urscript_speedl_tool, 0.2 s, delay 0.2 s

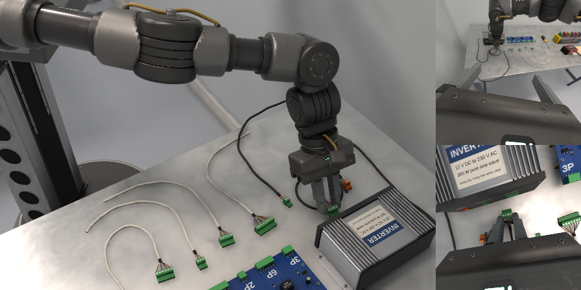R 181 799 621, 18 92 -35, -89 0 -46, 20. L -25 539 1038, 22 44 -87, -98 10 -20, 110. Camera 824, -2 71 70, 100 3 0

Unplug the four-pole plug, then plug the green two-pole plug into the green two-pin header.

speedl(in_tool([-0.001, -0.001, 0.001, -0.01, -0.01, -0.01]), a=5) # right
rq_move(183) # right
speedl(in_tool([0.000, 0.000, 0.000, 0.00, 0.00, 0.00]), a=5) # left
rq_move(0) # left
